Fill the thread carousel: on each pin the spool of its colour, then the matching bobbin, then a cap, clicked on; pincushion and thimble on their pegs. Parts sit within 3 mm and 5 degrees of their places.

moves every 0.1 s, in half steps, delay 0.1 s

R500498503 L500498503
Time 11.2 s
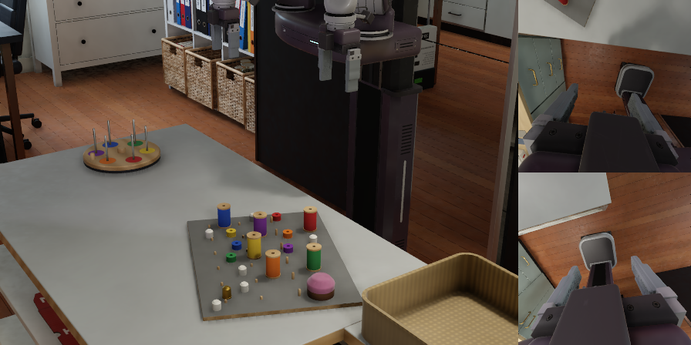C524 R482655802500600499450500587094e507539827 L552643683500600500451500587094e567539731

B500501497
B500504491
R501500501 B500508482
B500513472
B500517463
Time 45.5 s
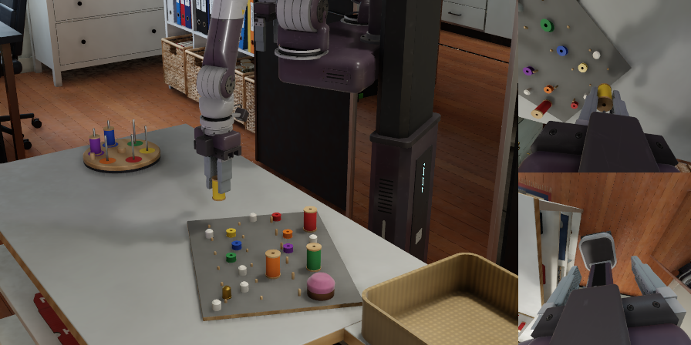C524 R513655820499600500549500587094e547539811 L483683636499600499431500572026e499565667

L448488596501516501500
L448486596501516501500
L448486599501516501500
L449488598501516501500
L449488598501516501500
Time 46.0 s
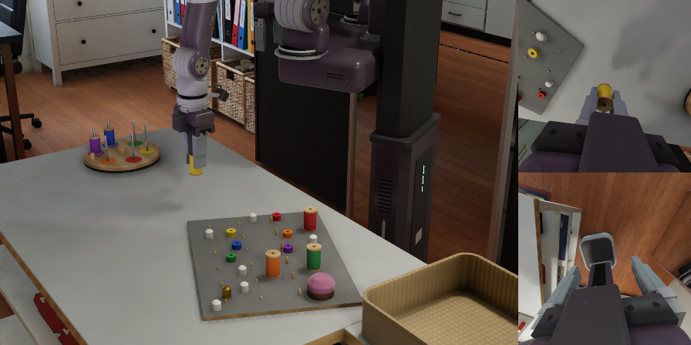C524 R513655820499600500549500587094e547539811 L469680663499600499443500582026e489559683

L449488598501516501500
L449488598503518500500
L449488598503518500500
L448488596501516501500
L449488598501516501500
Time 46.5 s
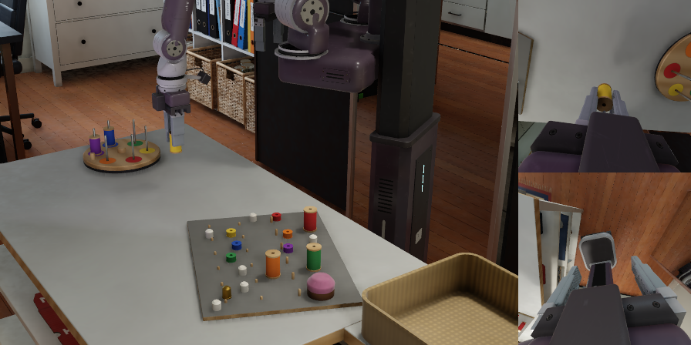C524 R512655820499600500549500587094e547539811 L455678689500600499456501590026e480557702

L449488598501516501500
L449488598501516501500
L449488598503516500500
L451488599503516500500
L453492593501514501500
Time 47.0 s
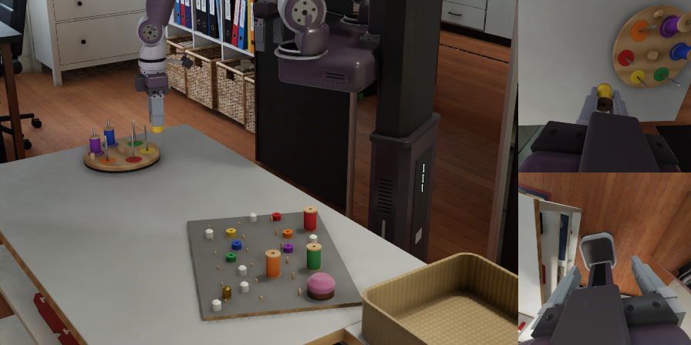C524 R512655820499600500549500587094e547539811 L441675715500600499470501595026e475558719

L459498582501514501500
L472510556501510501500
L485520530
L495514511501502501500
hold
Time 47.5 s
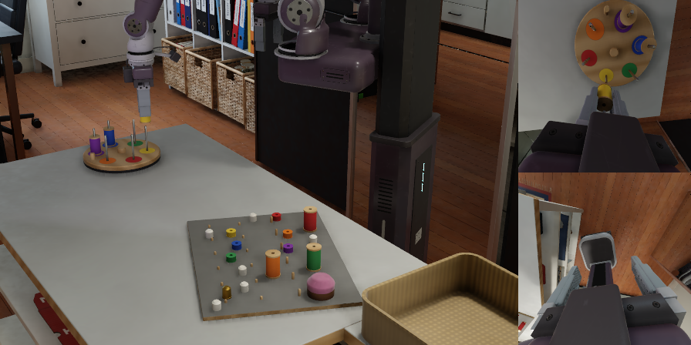C524 R512655820499600500549500587094e547539811 L432677731500600499478501598026e471563727

hold
hold
hold
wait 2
L504498498
hold
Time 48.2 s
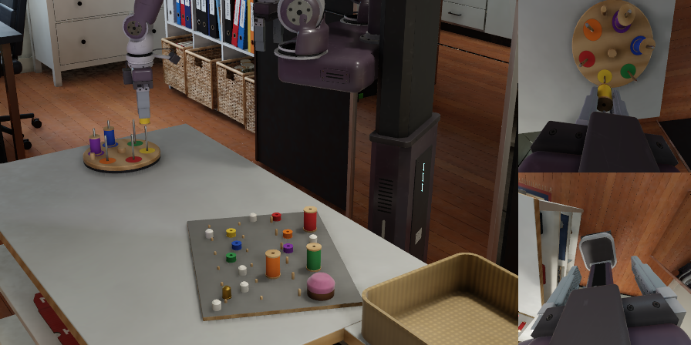C524 R512655820499600500549500587094e547539811 L432677731499600500479500598026e471563727

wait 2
L501500501
L501504501
L503506500
L503506500
L503506500
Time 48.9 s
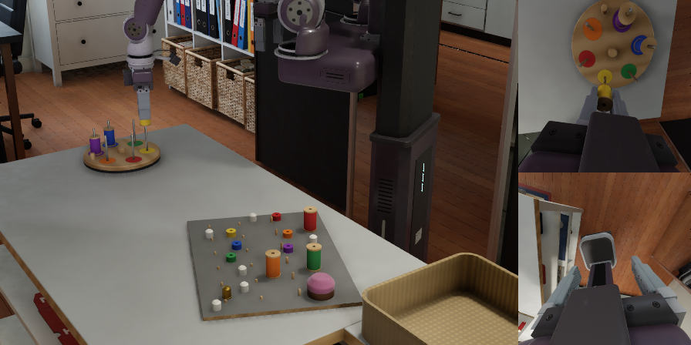C524 R512655820499600500549500587094e547539811 L433679731500600500479500598026e471564727

L503506500
hold
L503502500
hold
hold
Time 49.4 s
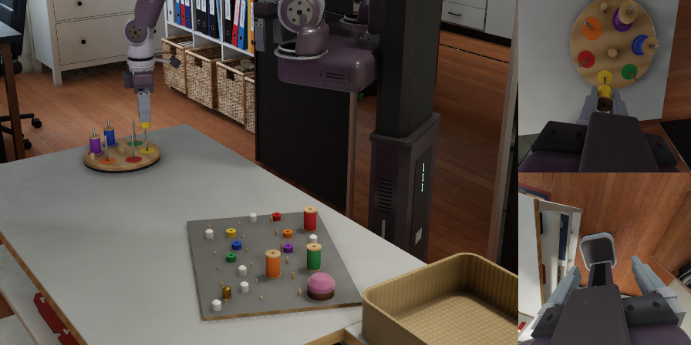C524 R512655820499600500549500587094e547539811 L433680731499600500479500598026e470565727

L503514500
L503534500
L503550500
L503556500
L503550500
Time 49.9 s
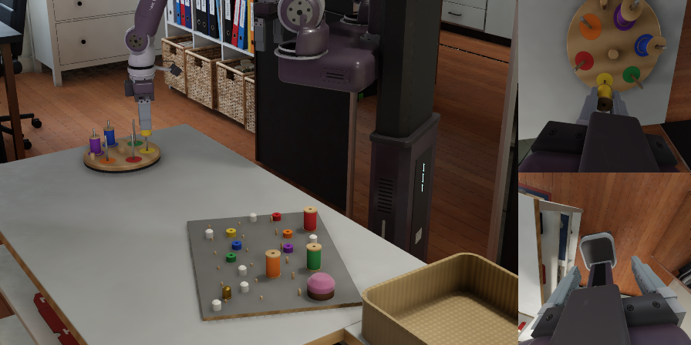C524 R512655820499600500549500587094e547539811 L433689731499600500479500598026e466572728

L503536500
L503520500
L503506500500500500511
L503500500
hold
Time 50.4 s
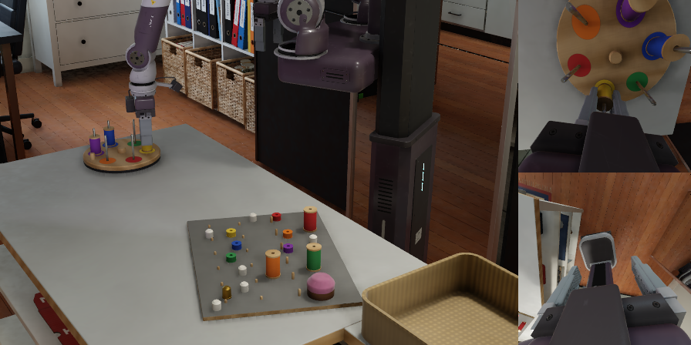C524 R512655820499600500549500587094e547539811 L433696731500600500479500598037e464577728

hold
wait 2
L503478500
L503452500
L506426497
L514410488500496500500
